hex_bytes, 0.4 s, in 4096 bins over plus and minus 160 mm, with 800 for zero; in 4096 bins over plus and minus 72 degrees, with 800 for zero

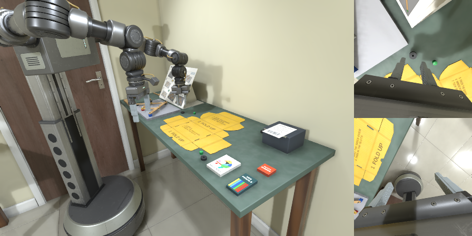R -168 261 716, 0 100 0, -24 0 -97, 110. L -5 389 1186, 0 100 0, 96 0 -28, 40. Base. Camera 1261, -4 38 92, 100 10 0

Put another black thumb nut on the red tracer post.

8008008008008008000007FD80A8438008027F4A37800800800
